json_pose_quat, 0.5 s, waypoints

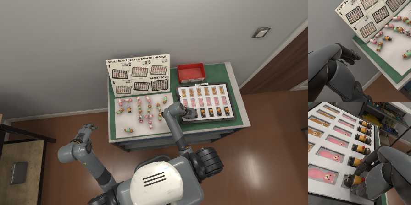R 370 -368 949, 17 -4 -98, -52 -85 -5, 8, tips 16 29 123, 25 63 124, 6 45 64, -14 43 56. L 419 249 1111, 0 -1 -100, -89 45 0, 96, tips 17 13 122, 29 -106 123, 6 -107 125, -18 -107 121. Base. Camera 129 -19 2093, 33 -13 -93, -39 -92 -1
{"right": {"position": [0.370, -0.368, 0.949], "rotation": [0.003, -0.959, 0.270, -0.089], "gripper": 0.008, "thumb": [0.016, 0.029, 0.123], "index": [0.025, 0.063, 0.124], "middle": [0.006, 0.045, 0.064], "ring": [-0.014, 0.043, 0.056]}, "left": {"position": [0.419, 0.249, 1.111], "rotation": [0.002, 0.526, -0.850, 0.002], "gripper": 0.096, "thumb": [0.017, 0.013, 0.122], "index": [0.029, -0.106, 0.123], "middle": [0.006, -0.107, 0.125], "ring": [-0.018, -0.107, 0.121]}, "base": [0.000, 0.000, 0.000]}

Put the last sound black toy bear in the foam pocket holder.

{"right": {"position": [0.370, -0.367, 0.943], "rotation": [0.003, -0.959, 0.268, -0.089], "gripper": 0.013, "thumb": [0.016, 0.026, 0.123], "index": [0.025, 0.066, 0.125], "middle": [0.006, 0.045, 0.063], "ring": [-0.013, 0.043, 0.056]}}
